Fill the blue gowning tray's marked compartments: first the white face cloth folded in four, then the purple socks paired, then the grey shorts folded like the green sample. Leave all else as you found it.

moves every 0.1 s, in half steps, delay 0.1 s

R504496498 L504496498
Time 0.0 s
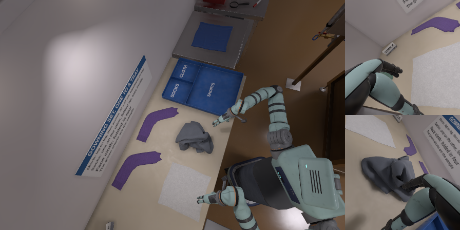C566 R559769350500600500403500474081t513490603i518589604m503590605e645743390 L525742239500600500597500526080t513510603i518411604m503410605e585723185

B502501496
B506502487
B511504475
B517506463
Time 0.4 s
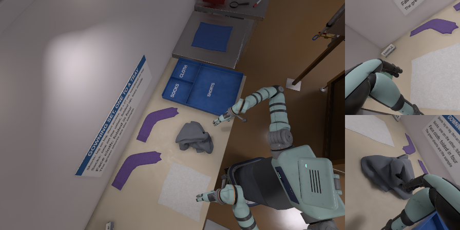C566 R561768352500600500402500478081t513490603i518589604m503590605e647743390 L522741243500600500598500522080t513510603i518411604m503410605e579723187

B523507451
B527508442
R500498500 B530509435
B533510429
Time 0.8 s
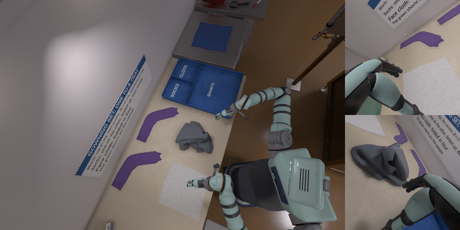C566 R568769363500600500400500495081t513490603i518589604m503590605e659743385 L510742262500600500600500505080t513510603i518411604m503410605e557723197

B534510427
B534510426
B533510428
B531510432
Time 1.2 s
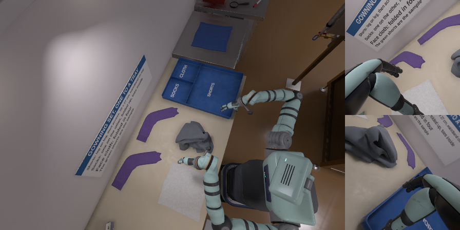C566 R579769375500600500402500518081t513490603i518589604m503590605e674743375 L500742290500600500598500482080t513510603i518411604m503410605e531723216

B529509438
B525508447
B520507457
B515505468
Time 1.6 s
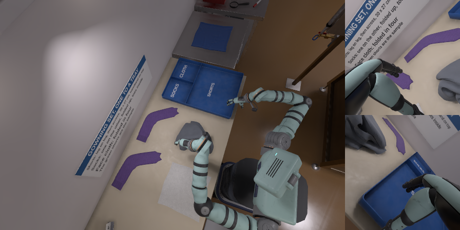C566 R589769382500600500406500534081t513490603i518589604m503590605e682743366 L497742311500600500594500466080t513510603i518411604m503410605e515723233

B509503480
hold
hold
hold
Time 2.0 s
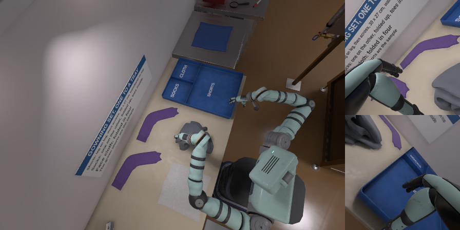C566 R592769383500600500407500538081t513490603i518589604m503590605e684743364 L497741316500600500593500463080t513510603i518411604m503410605e512723237

hold
hold
hold
hold
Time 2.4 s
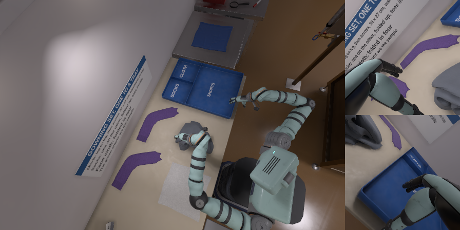C566 R591769383500600500407500537081t513490603i518589604m503590605e684743365 L497742316500600500593500463080t513510603i518411604m503410605e513723237

hold
R503494496 L503494496
R503484496e501484502 L503482496e507474497
R503468496501500502500e504466503 L505466496501500502500e515444490
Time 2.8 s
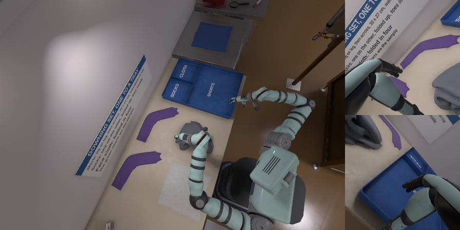C566 R592768383500600500407500537081t513490603i518589604m503590605e684741365 L497740316500600500593500463080t513510603i518411604m503410605e513721236

R505452496e504452505 L506448495e522430490
R505444496e500448509 L508442494e524432495
R503448496e498450510 L505450496e521444498
R499458498e499454507 L499460498e520456499
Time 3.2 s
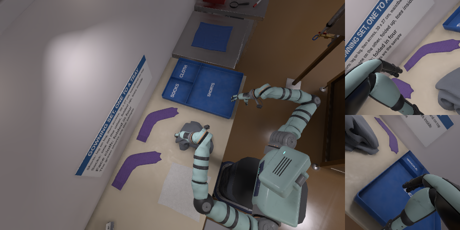C566 R592756383499600500407499537081t513490603i518589604m503590605e685731365 L498729315499600500593501463080t513510603i518411604m503410605e518705234

R497468499e499462507 L497470499e513464500
R499466498e499464507 L496468497e514464502
R501458497e499456507 L499460498e516458501
R501460497e499454507 L501464497e516460501
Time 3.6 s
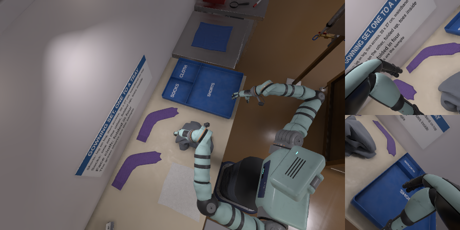C566 R592749383500600500407500537081t513490603i518589604m503590605e685722367 L497721316499600500593500463080t513510603i518411604m503410605e522696234

R501474497500500500500e496464506 L501478497500500500500e512470501
R499490498e495484504 L498494496
Re495498503
L497498499
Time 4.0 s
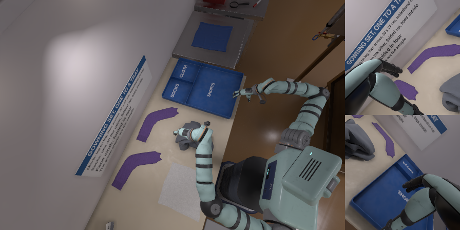C566 R592746383500600500407500537081t513490603i518589604m503590605e685717368 L497719316500600500593500463080t513510603i518411604m503410605e523693234

hold
hold
R489494486m500499500 L500498482m500501500
R470496475m500499500 L493502468m500501500
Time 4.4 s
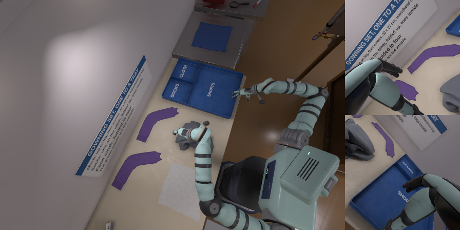C566 R590746383500600500407500537081t513490603i518589604m503589605e684717368 L497719315499600500593500463080t513510603i518411604m503411605e522693232

R455496466t500506502i500496501m500498500 L483508457t500494502i500504501m500502500
R442496459t500502501i500498501m500498500 L479514448501500497500t500498501i500502501m500502500
R433498453500500500500t500507502i500496501m500497500 L477516440t500493502i500504501m500503500
R428498448t500514502i500491502m500493500 L476516436t500486502i500509502m500507500
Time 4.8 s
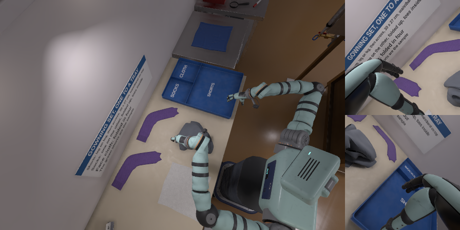C566 R578747375501600500407501537081t513493604i518586605m503587605e673708374 L492723304500600500593500463080t513507604i518414605m503413605e517695221

R430498447t500501500i500498500m500499500 L477518435t500499500i500502500m500501500
R432500446t500497499m500499500 L478518437t500503499m500501500
R431500445i500503499 L477520438i500497499
R431500445t500499499i500499500m500498500 L477520438t500501499i500501500m500502500
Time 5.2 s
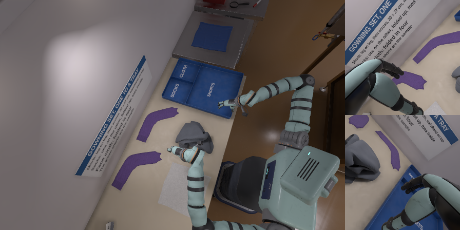C566 R562747363501600500407501538076t513496605i518583605m503584605e654695377 L487728291500600500593500463075t513504605i518417605m503416605e514699208

R430502443t500506501i500496501m500498500 L477522438t500494501i500504501m500502500
R430502443t500501500i500498500m500498500 L477524440t500499500i500502500m500502500
R433502444t500506501i500496500m500497500e402464477 L478522442t500494501i500504500m500503500
R434502443t500516501i500490501m500494500e405474473 L479522443t500484501i500510501m500506500
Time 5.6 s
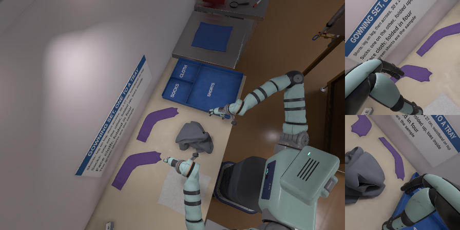C566 R546749352501600500407501538069t513499605i518580606m503582605e633684374 L481734278500600500593500463069t513501605i518420606m504418605e513703196

R435504440501500502500t500500499i500501500m500499500 L480524445t500500499i500499500m500501500
R438504441t500508500i500495500m500496500 L479524448t500492500i500505500m500504500
R446502448t500493499i500503499m500499500 L483520455t500507499i500497499m500501500
R455502457t500505500i500497500m500496500e440514482 L486518462t500495500i500503500m500504500
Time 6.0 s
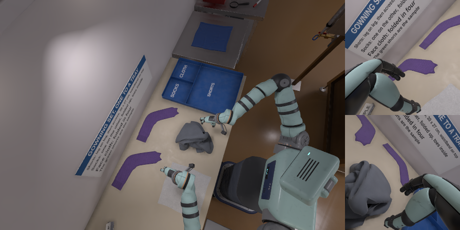C566 R532751339501600501407501538057t513507606i518575606m504577605e614679366 L476740267500600500593500463057t513494606i518425606m504423605e514707185

R464500462t500496499i500502499m500499500e450568516 L489516468t500504499i500498499m500501500
R481498480t500501500i500499500m500498500e474564524 L486518462t500499500i500501500m500502500
R496498500t500496499i500501499m500501500e492528511 L482520458t500504499i500499499m500499500
Ri500501500 L490512469i500499500
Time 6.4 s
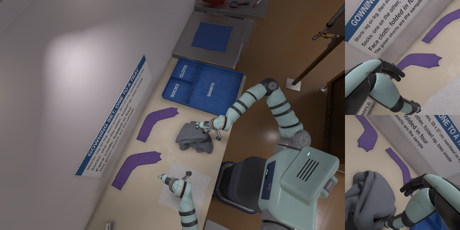C566 R526751335501600500407500538058t513505605i518575606m504576605e607689368 L472745259500600500593500463058t513495605i518425606m504424605e515710178

Rm500501500 Lm500499500
hold
hold
hold
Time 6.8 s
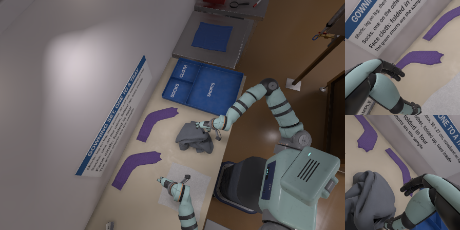C566 R526751335500600500407500538062t513503604i518577606m504577605e608689368 L472745257500600500593500463061t513497604i518423606m504423605e516711177

hold
R504496498
R505494497 L504494498
hold
hold
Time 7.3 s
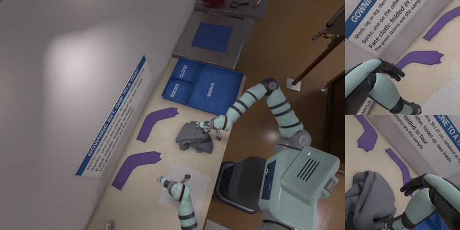C566 R527751334500600500407500537062t513503604i518577606m504577605e608689368 L472745257500600500593500463061t513497604i518423606m504423605e516711177

hold
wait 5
L493506481t500494500i500504500m500505500
L483518460t500488500i500509500m500511500
L475528443t500494500i500511500m500511500
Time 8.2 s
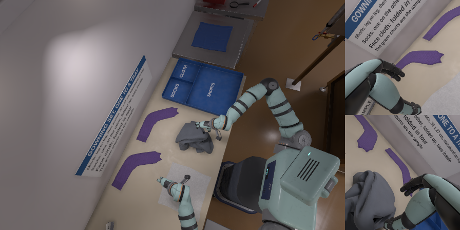C566 R527751335500600500407500538062t513503604i518577606m504577605e608689368 L470746254500600500593500463056t513495604i518426606m504426605e517712174

L468538433t500495500i500504500m500505500
L466552430t500499500
L467562432i500499500m500499500
L472568442501500502500
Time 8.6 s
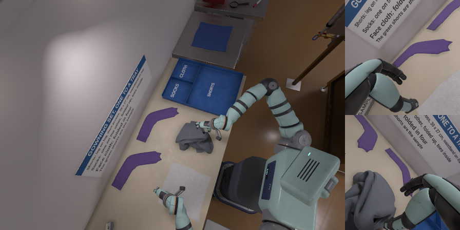C566 R527751334500600500407500538062t513503604i518577606m504577605e608689368 L463757240501600500593499463043t513488604i518432606m504434605e521718164

R503496501 L476570456t500499500i500502500m500501500
L482576468t500495500i500504500m500502500
L489582477t500498500i500502500
L493580486t500495499i500504499m500502499
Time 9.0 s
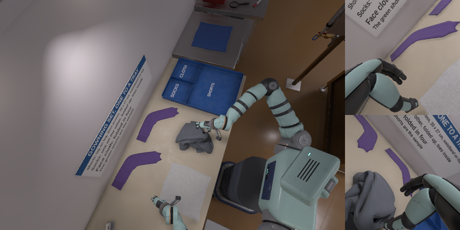C566 R527751335500600500407500538062t513503604i518577606m504577605e608689368 L457774231500600501593500462039t513486604i518435606m504434605e523726161

L496576491t501485497i500510498m500506499
L499564494t500497500i500503500m500501500
L501546497t501489498i500508499m500505499
L502524499t499507502i500496501m500499501
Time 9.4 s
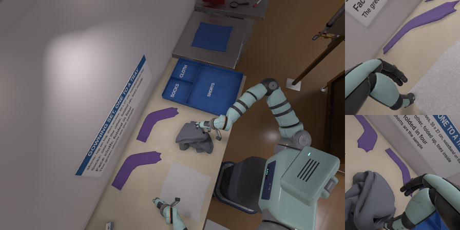C566 R527751334500600500407500538062t513503604i518577606m504577605e608689368 L456790229500600500593500463026t513478603i518441605m504438605e523733162

Lt499507501
hold
Lm500499500
hold
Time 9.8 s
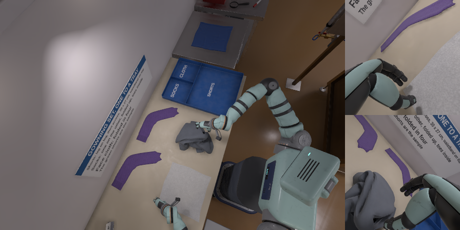C566 R527751335500600500407500538062t513503604i518577606m504577605e608689368 L456793229500600500593500463033t512483604i518438605m504438606e523734162

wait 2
R504496503
R504490513499504503500
R505484529498508505500e521490506
R510476544497512508500e529482504
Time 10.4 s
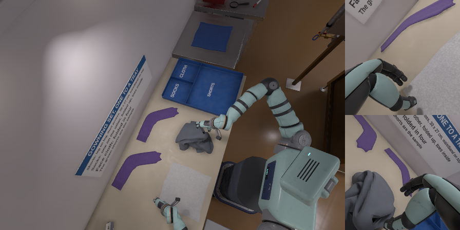C566 R527750337499600500408499539062t513503604i518577606m504577605e610688369 L456793229500600500593500463034t512484604i518437605m504437605e523734162

R514468556494518510500e541478507
R517462567491522513500e551480509
R522458578490526516500e561482511
R530454585485528520500e572488512
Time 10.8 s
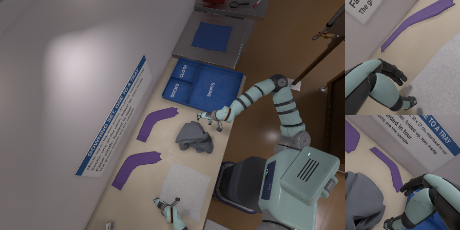C566 R530743350490599495415494553062t513503604i518577606m504577605e623683371 L456793229500600500593500463034t512484604i518437605m504437605e523734162

R537454589478530524500e581494512
R540458587471532527500e585510514
R542464582464532531500e586526516
R541476571455530535500e582544518
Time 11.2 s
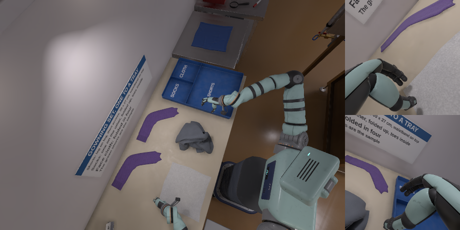C566 R537733369468593481432491572062t513503604i518577606m504577605e643686375 L456793229500600501593500463034t512484604i518437605m504437605e523734162

R535488554447526537500e574562520
R523502533441520540500e560580522
R506512513435514540500e540598523
R487522495434508534500e510614524
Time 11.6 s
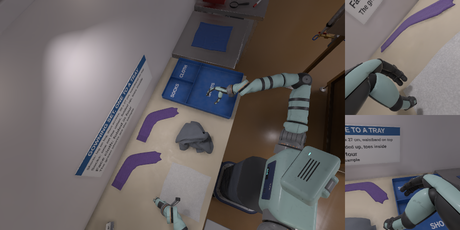C566 R542731378438564455446507584062t513503604i518577606m504577605e657704380 L456792229500600500593500463034t512484604i518437605m504437605e523734163

R470532488442504523500e483618524
R453540472452496510500e453622518
R434544443458486500500e419616512
R416548414471476494500e393604503
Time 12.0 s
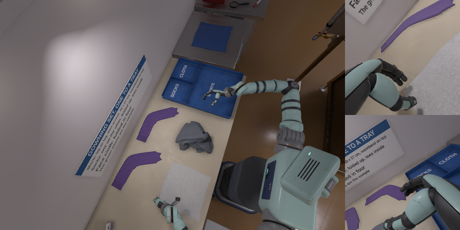C566 R533739373431531434444535575062t513503604i518577606m504577605e647730384 L456792229500600500593500463034t512484604i518437605m504437605e523734163

R407556396491468486500e369586492
R405564386515464477500e353562480
R407564378536462474500e341538466
R416552372550460476500e341512453
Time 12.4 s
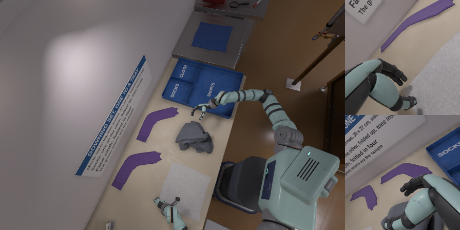C566 R512752349454537419432544559062t513503604i518577606m504577605e615745380 L456793229500600500593500463034t512484604i518437605m504437605e523734162

R428538370558458478500e347490441
R441522375562460481500e358474431
R454508387566462486500e373462426
R464496402567466492500
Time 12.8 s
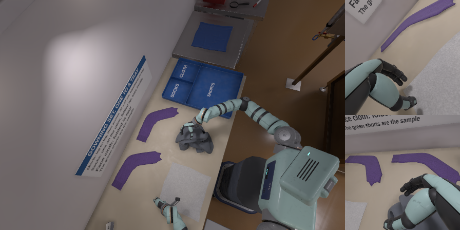C566 R497762321488574434420532551062t513503604i518577606m504577605e584740365 L456793229500600500593500463034t512484604i518437605m504437605e523734162

R471486418564472495500
R478478433559476498500
R485476445554480501500
R489474459546484502500
